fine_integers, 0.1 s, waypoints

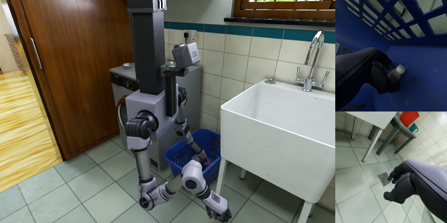R 462 -310 566, 5 -9 -99, 98 22 3, 34, tips 15 22 124, 23 71 126, 5 71 125, -11 40 66, -27 37 60. L 188 493 33, -21 30 -93, -73 -68 -5, 50, tips 15 -15 125, 23 -79 125, 5 -79 125, -11 -40 66, -27 -38 60. Base. Camera 552 -897 1384, -41 78 -48, 89 45 -3
46240,-31004,56566,19051,23737,-606,3399,1493,2242,12446,2266,7141,12564,500,7140,12545,-1130,4000,6584,-2695,3719,5973,18757,49256,3345,-26770,11437,4635,4951,1489,-1468,12458,2342,-7925,12527,500,-7912,12510,-1127,-3975,6607,-2706,-3771,5962,0,0,0

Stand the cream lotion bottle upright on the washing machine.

46215,-30999,56608,19057,23749,-605,3383,1470,2284,12471,2267,7096,12574,500,7087,12542,-1177,3974,6562,-2676,3722,5931,18667,49434,2345,-26772,11428,4653,3872,1493,-1791,12459,2332,-7721,12528,500,-7747,12509,-1127,-4075,6607,-2706,-3671,5962,9,23,-2
